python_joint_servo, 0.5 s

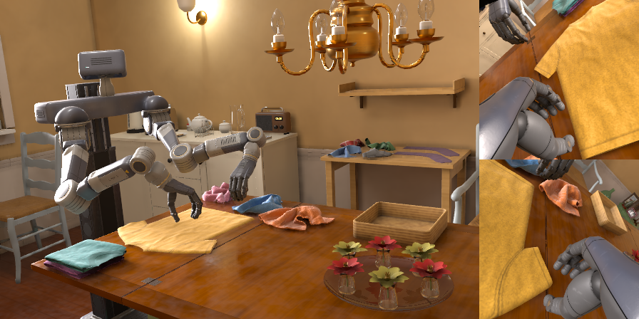R joints 36 60 -51 72 71 -82 -46, 590 -175 883, 8 -1 -100, 43 90 2, 40, tips 15 19 124, 21 74 125, 4 74 125, -12 75 122, -27 77 109. L joints -20 68 61 59 -20 -116 -107, 569 147 865, 0 0 -100, -3 100 0, 39, tips 15 -20 124, 21 -74 125, 4 -74 126, -12 -75 122, -27 -77 109. Torso joints 507. Base. Camera 1687 -1253 1362, -61 77 -19, 79 61 -7
right.servo_j([0.631, 1.047, -0.888, 1.262, 1.240, -1.425, -0.806])
right.gripper.move(0.040)
right.move_thumb(0.015, 0.019, 0.124)
right.move_index(0.021, 0.074, 0.125)
right.move_middle(0.004, 0.074, 0.125)
right.move_ring(-0.012, 0.075, 0.122)
right.move_little(-0.027, 0.077, 0.109)
left.servo_j([-0.343, 1.189, 1.071, 1.022, -0.347, -2.016, -1.863])
left.gripper.move(0.039)
left.move_thumb(0.015, -0.020, 0.124)
left.move_index(0.021, -0.074, 0.125)
left.move_middle(0.004, -0.074, 0.126)
left.move_ring(-0.012, -0.075, 0.122)
left.move_little(-0.027, -0.077, 0.109)
torso.move(0.507)
base.move(0.000, 0.000, 0.000)

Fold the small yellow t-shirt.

right.servo_j([0.454, 1.060, -0.876, 0.965, 1.283, -1.335, -1.073])
right.move_ring(-0.012, 0.076, 0.122)
left.servo_j([-0.261, 1.159, 1.037, 0.849, -0.322, -1.944, -1.952])
left.gripper.move(0.040)
left.move_thumb(0.015, -0.019, 0.124)
left.move_middle(0.004, -0.074, 0.125)
left.move_ring(-0.012, -0.076, 0.122)
